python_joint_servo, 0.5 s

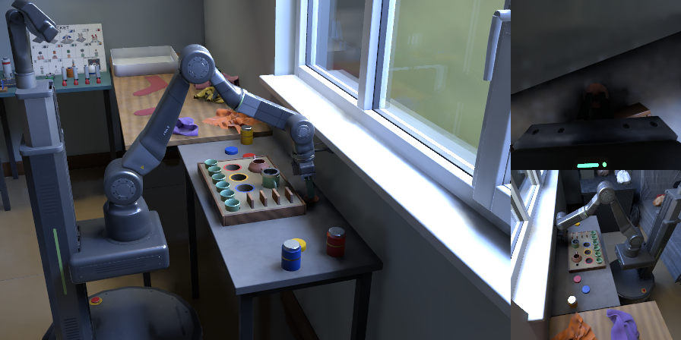R joints 6 41 75 -3 53 12, 639 -131 771, 18 -6 -98, -28 -96 1, 13. Torso joints 253. Base. Camera 4 -1598 1584, 26 87 -42, 96 -29 0
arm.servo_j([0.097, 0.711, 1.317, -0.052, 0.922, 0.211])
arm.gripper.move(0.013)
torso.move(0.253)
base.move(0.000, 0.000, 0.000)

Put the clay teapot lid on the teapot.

arm.servo_j([0.024, 0.550, 1.346, -0.064, 1.057, 0.283])
arm.gripper.move(0.006)
